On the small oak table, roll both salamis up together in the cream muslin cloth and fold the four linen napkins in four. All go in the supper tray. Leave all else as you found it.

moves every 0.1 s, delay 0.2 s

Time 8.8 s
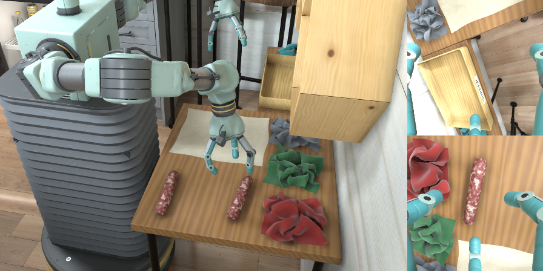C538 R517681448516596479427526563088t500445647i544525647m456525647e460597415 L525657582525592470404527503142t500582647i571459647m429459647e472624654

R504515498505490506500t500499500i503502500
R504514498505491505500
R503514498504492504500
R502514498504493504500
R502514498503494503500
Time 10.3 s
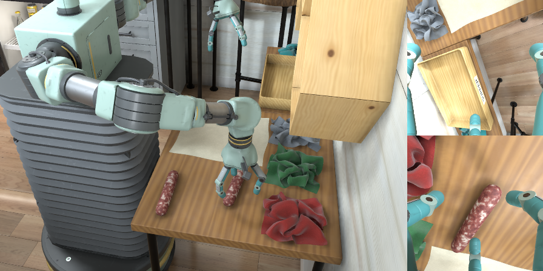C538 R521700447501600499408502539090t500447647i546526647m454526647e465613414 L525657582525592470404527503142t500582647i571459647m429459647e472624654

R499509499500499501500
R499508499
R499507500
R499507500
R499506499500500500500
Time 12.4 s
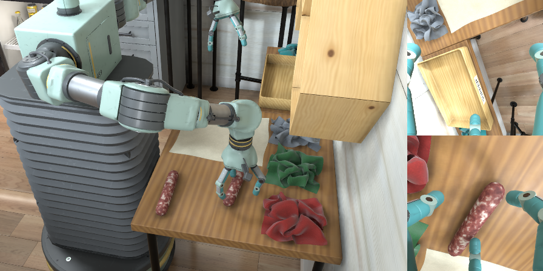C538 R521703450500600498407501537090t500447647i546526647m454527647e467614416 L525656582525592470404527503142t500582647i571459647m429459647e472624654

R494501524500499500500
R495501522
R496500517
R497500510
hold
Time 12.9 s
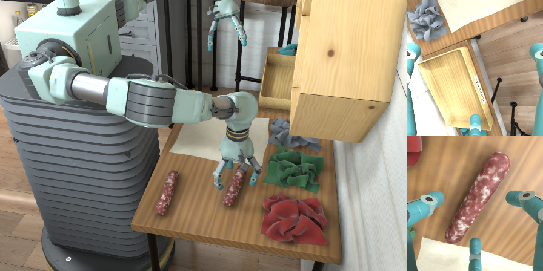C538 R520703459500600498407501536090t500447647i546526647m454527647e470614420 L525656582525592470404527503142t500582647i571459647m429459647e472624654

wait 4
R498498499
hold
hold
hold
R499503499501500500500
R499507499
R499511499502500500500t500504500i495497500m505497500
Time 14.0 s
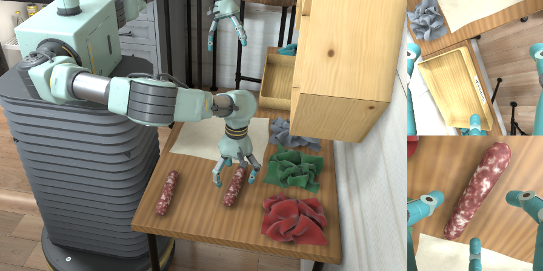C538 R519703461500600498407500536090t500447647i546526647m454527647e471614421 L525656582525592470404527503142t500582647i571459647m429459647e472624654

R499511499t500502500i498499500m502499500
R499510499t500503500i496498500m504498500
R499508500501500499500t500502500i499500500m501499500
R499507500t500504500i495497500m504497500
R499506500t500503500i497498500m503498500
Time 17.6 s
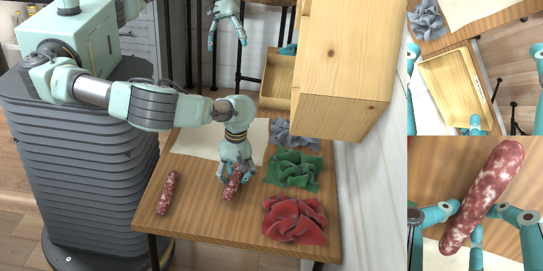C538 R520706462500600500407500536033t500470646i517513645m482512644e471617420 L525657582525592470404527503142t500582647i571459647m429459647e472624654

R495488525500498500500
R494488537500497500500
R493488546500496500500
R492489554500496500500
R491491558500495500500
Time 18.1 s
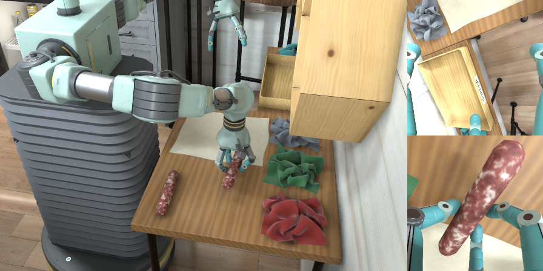C538 R519702471500600501406500533033t500469646i517513645m482512644e473614424 L525657582525592470404527503142t500582647i571459647m429459647e472624654

R491493558500495500500
R491496556500496500500
R490500555500496500500e516500544
R489503556500496500500e515504545
R489506556501496500500e514507546
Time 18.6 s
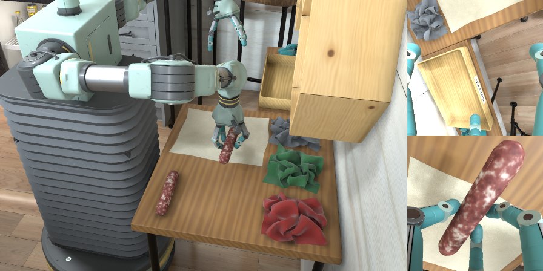C538 R516699495500600500404500527033t500470646i517513645m482512644e480612438 L525657582525592470404527503142t500582647i571459647m429459647e472624654

R489507554501496500500e512511544
R490509546
R492509537500497500500
R494509524
R496509515
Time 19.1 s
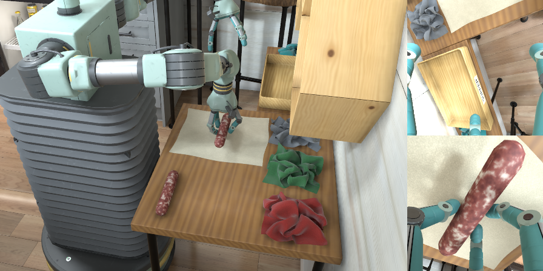C538 R513702516499600501403499522033t500470646i517513645m482512644e485614456 L525657582525592470404527503142t500582647i571459647m429459647e472624654

R497509508
R498509504
R499508502
R499508502
R498507501
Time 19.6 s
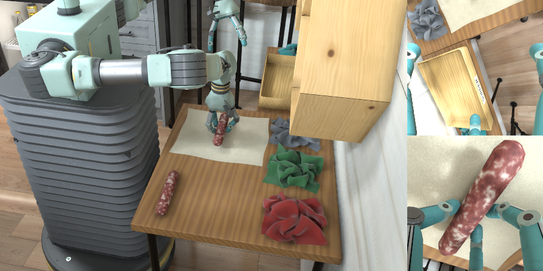C538 R512707522499600500402499521033t500470646i517513645m482512644e487618463 L525657582525592470404527503142t500582647i571459647m429459647e472624653

R498506501
R498504500
R499501499
hold
hold
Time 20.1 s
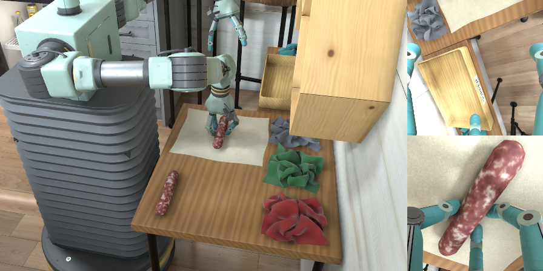C538 R511710523499600500402499521033t500470646i517513645m482512644e487620464 L525657582525592470404527503142t500582647i571459647m429459647e472624653

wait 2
R499499500500500499500
R499500500t500508498i497495498
R499501500t500506498i500497499m500498499
Rt500501500i507501501m494501502
Rt500495500i514505502m487505502
Rt500494500i515505502m486505502
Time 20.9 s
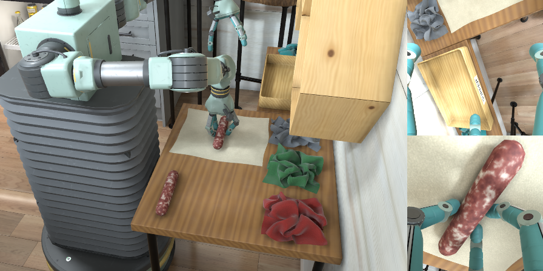C538 R512710523500600500402500521033t500469646i517513645m482513644e487621464 L525657582525592470404527503142t500582647i571459647m429459647e472624654

Rt500493500i513505501m487505501
Rt500497501i510504501m493503501
Ri508503501
Rt500498500i508504500m496502500
Ri507503500m496502500
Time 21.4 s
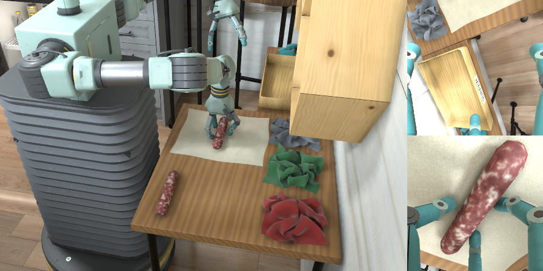C538 R512710523500600500402500521058t500463646i531518646m468518646e487621464 L525657582525592470404527503142t500582647i571459647m429459647e472624654

Rt500497499i507504500m496503500
Rt500498500m497502500
Rt500499500
Ri502501501
Ri501501501
Ri500500501
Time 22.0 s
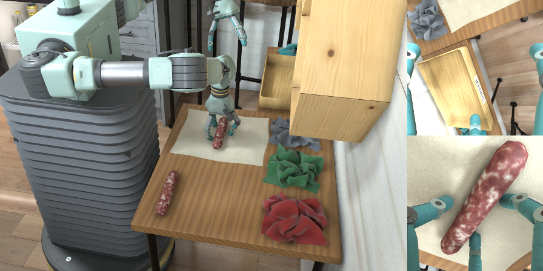C538 R512710523500600500402500521068t500460646i538521646m464521646e487621464 L525657582525592470404527503142t500582647i571459647m429459647e472624653

Ri499500501m500500501
Rm502499500
Ri498500501
R499498499t500499500i499501500m501500500
R499495499500501499500
R499492499t500498500i500501500m498501500
R499489499
R498487499t500497500i502501500m497501500
R498486499m498501500
R498486499t500497500i503501500m498501500
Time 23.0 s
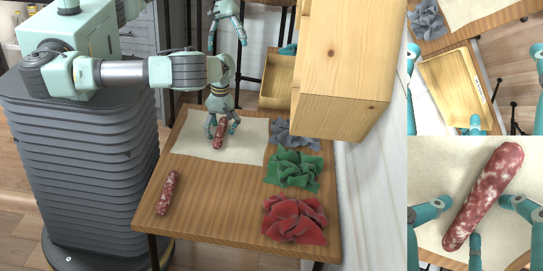C538 R512709523501600500402501522068t500458646i537522647m464521647e487619463 L525657582525592470404527503142t500582647i571459647m429459647e472624653

R498487498m498501500
R496487495t500497500i502501500m497502500
R492487489i502501500
R487487478t500497500i503502500m497502500
R481487466i502501500
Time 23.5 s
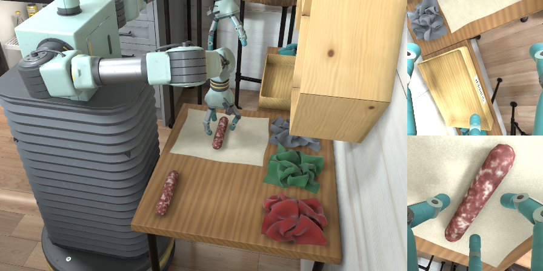C538 R511704522501600500402501522075t500455646i539523647m461522647e487616462 L525657582525592470404527503142t500582647i571459647m429459647e472624653

R474487454t500497500i503501500m498501500
R468488445i502501500m498501500
R466490439t500498500m498501500
R464492438
R466494441
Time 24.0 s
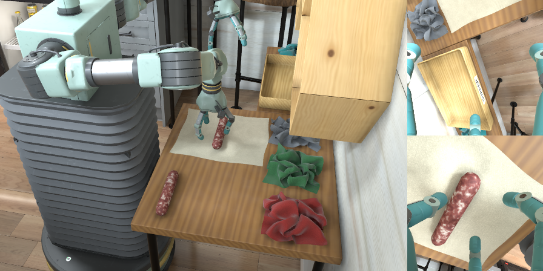C538 R505699511501600500402501522081t500451646i542524647m458524647e483610448 L525657582525592470404527503142t500582647i571459647m429459647e472624653

R468496446
R471498451
R474500454e474495462
R475501457
R476502458
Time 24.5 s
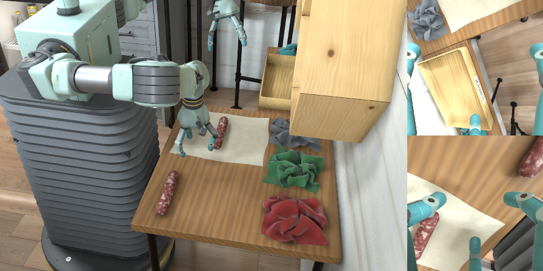C538 R490697486501600500402501522084t500450646i543525647m457525647e472606425 L525656582525592470404527503142t500582647i571459647m429459647e472624654

R476502460500499500500
R477504462
R479504465
R480505467e472511471
R482505469e471513471
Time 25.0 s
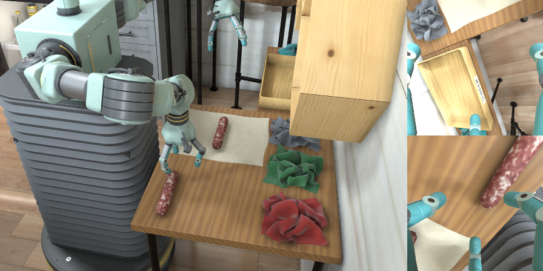C538 R480698469501600500402501521084t500450646i543525647m457525647e459606410 L525656582525592470404527503142t500582647i571459647m429459647e472624654

R483506472e472516473
R484506474499499500500e475517478
R486506478e477516480
R489504483
R493503490
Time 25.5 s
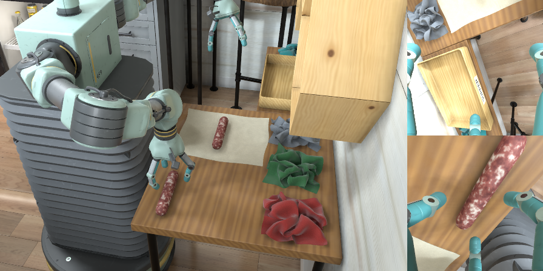C538 R473701457501600500402501521084t500450646i543525647m457525647e447610399 L525657582525592470404527503142t500582647i571459647m429459647e472624654

hold
hold
hold
hold
hold
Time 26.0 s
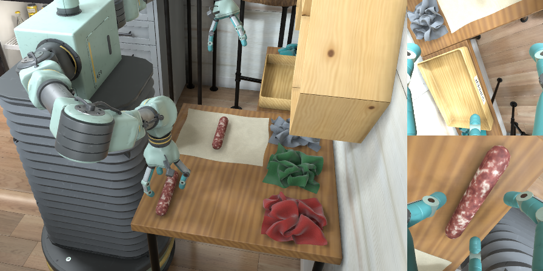C538 R470702452501600500402501520084t500450646i543525647m457525647e442613395 L525657581525592470404527503142t500582647i571459647m429459647e472624654

R499504500
R499509500501500501500
R498513501
R498513501t500501500i499500500m501500500
R498512501
R499510501
R499509500t500504500i495497499m505497500
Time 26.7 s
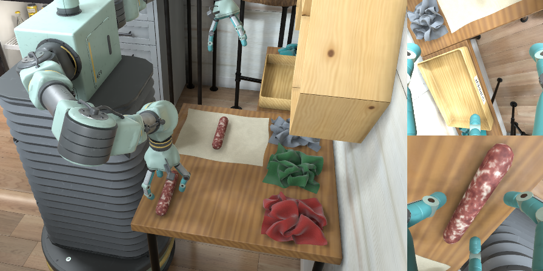C538 R470706453500600500402500520084t500450646i543525647m457525647e444616395 L525656581525592470404527503142t500582647i571459647m429459647e472624654

R499507500500499500500i497498500m503498500
R499505500t500503500i497498500m503498500
R499503500t500507499i493496499m507495499
R499502500t500505500i496497500m504497500e500505499
Ri496497500m504498500e500507500
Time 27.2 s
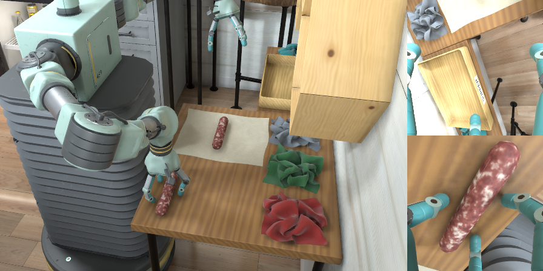C538 R470710453500600500402500519076t500454646i540523647m460523647e445619395 L525656581525592470404527503142t500582647i571459647m429459647e472624654

Rt500504501i497498501m503499501
Rt500503500i496498500m505498500
Rt500507499i491495498m509495498
Rt500506499i491495498m509495498
Rt500509498i489494497m510494497
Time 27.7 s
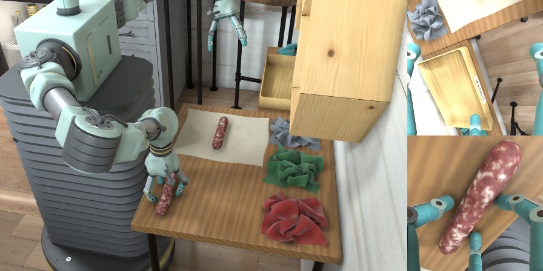C538 R470710453499600500402499519062t500461647i534519647m466520647e445620395 L525656581525592470404527503142t500582647i571459647m429459647e472624654

Rt500508499i491495498m509494498
Rt500498501i502502502m498501502
Rt500500501i500500501m500500501
Rt500503499i497498499m503498499
Rt500507499i493495498m507495498
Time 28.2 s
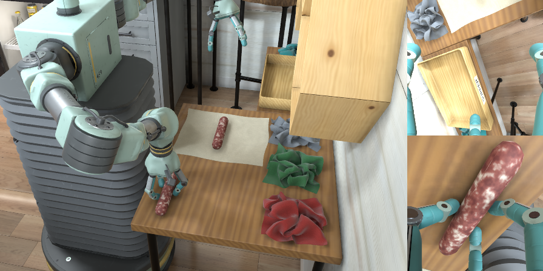C538 R470711453500600500402499519042t500468646i523514645m477514645e445620395 L525657581525592470404527503142t500582647i571459647m429459647e472624654

Rt500508498i492495497m508495497
Rt500508498i493495498m507495498
Rt500509498i493495498m507495498
R499499500
Rt500509498
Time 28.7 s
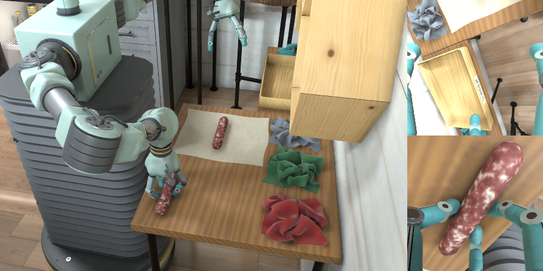C538 R470711453500600500402500519037t500469646i520513644m480513644e445620395 L525656581525592470404527503142t500582647i571459647m429459647e472624654

Rm505495498
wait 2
R499496500
R499494500
R499491501
R500489502
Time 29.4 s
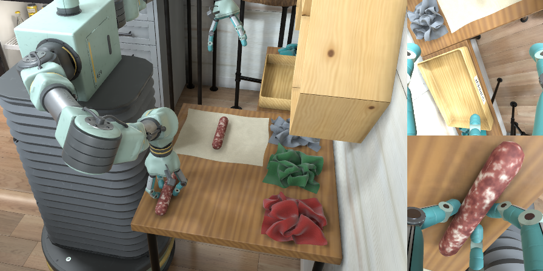C538 R470711453500600500402500519034t500470646i518513645m482513645e444620395 L525656581525592470404527503142t500582647i571459647m429459647e472624654

R500488503
R500488504
R500488505
R501488507
R503488513500501500500
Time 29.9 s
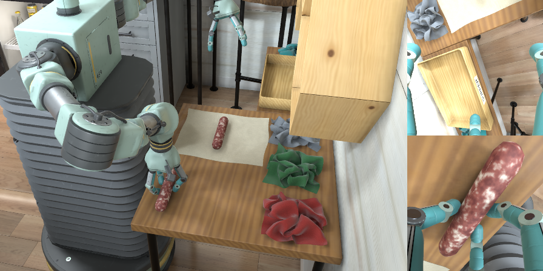C538 R470707454500600500402500519034t500470646i518513645m482513645e444618395 L525656581525592470404527503142t500582647i571459647m429459647e472624654

R506489521
R510489533
R514490544e541494534
R517490555
R520490562
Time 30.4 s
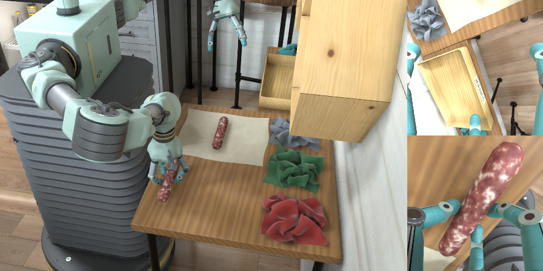C538 R472703460500600500402500520034t500470646i518513645m482513645e450616399 L525656581525592470404527503142t500582647i571459647m429459647e472624654

R520492565
R521494565500501499500
R520497564
R520500564
R521503565e531506563
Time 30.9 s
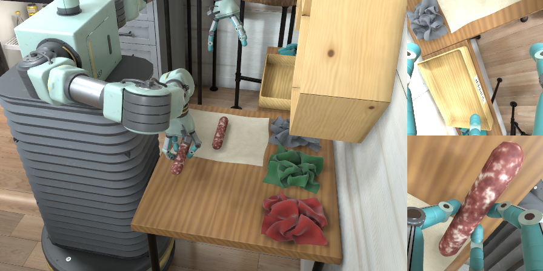C538 R480700481499600500402500520034t500470646i518513645m482513645e470615419 L525657582525592470404527503142t500582647i571459647m429459647e472624654

R521505566e527508564
R520507563
R518508558
R514509546501501500500
R510509534
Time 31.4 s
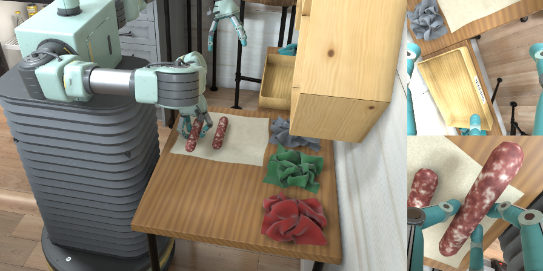C538 R490701511500600500402500521034t500470646i518513645m482513645e483618445 L525657582525592470404527503142t500582647i571459647m429459647e472624654

R506508521
R502508512
R501508506
R500508503
R500508502
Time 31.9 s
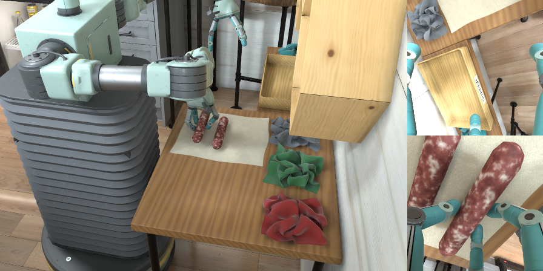C538 R495705525499600500402499522034t500470646i518513645m482513645e487623459 L525657582525592470404527503142t500582647i571459647m429459647e472624653

R499508502
R499507501
R499506501
R499504500
hold
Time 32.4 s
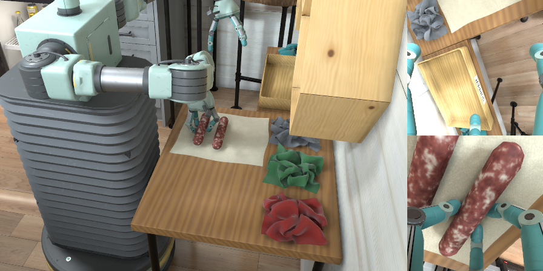C538 R495709526500600500402500522034t500470646i518513645m482513645e487626460 L525657582525592470404527503142t500582647i571459647m429459647e472624653

hold
Rt500510497i494494497m505494497
hold
R499499499
Rt500509497i496495498m504495498
R499499499499499500500t500505499i501497500m499497500
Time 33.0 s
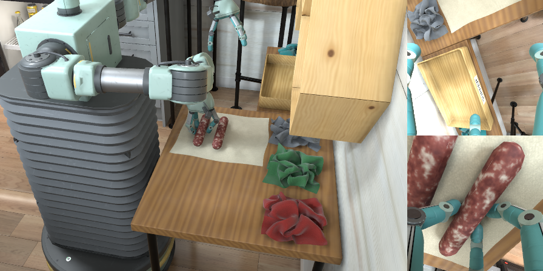C538 R496711526500600500402500522033t500470646i517513644m483513644e487627461 L525657582525592470404527503142t500582647i571459647m429459647e472624653

Rt500498500i509502502m491502502
R498499499t500496500i512503502m489504502
R498499499500500499500t500493500i515504502m486505502
R498499499500500498500t500494500i512504501m488504501
Rt500494500i511505500m488505500
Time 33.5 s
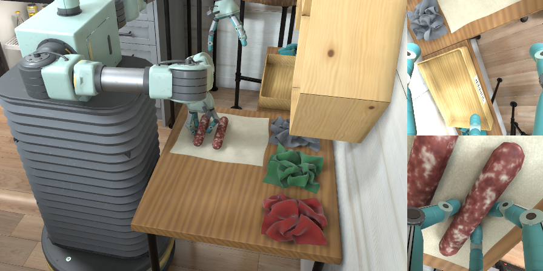C538 R495711526500600499402500521041t500469646i523515646m477515646e487627461 L525657582525592470404527503142t500582647i571459647m429459647e472624653

R498499500499500498500t500497500i509505500m490504500
R497498500499500497500t500497500i510505500m490505500
R497497500499500495500m492504500
R498496500499500492500t500496500i507504500m492505500
R498495500498500490500i499500500
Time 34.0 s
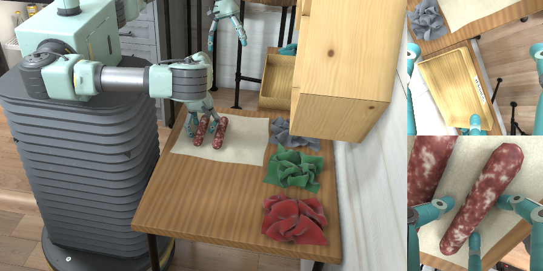C538 R495710526502600499402502521064t500462646i535520646m465519646e487626462 L525657582525592470404527503142t500582647i571459647m429459647e472624653

R498494500498500488500t500496500i498500500m500501500
R498494500498500487500m504499500
R499494499498500486500t500497500i499500500m503499500
R499494499497500487500
R498494499497500489500t500497500i501501500
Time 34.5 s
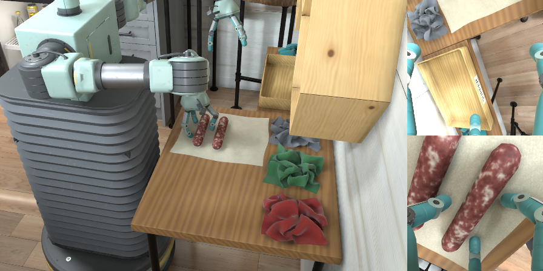C538 R495709526516599496404516521076t500457646i540523646m458524646e487623464 L525657582525592470404527503142t500582647i571459647m429459647e472624653

R499495500498500491500
R500496499499500493500t500497500i502501500m499501500
hold
R502498499i502501500m498501500
R504499498
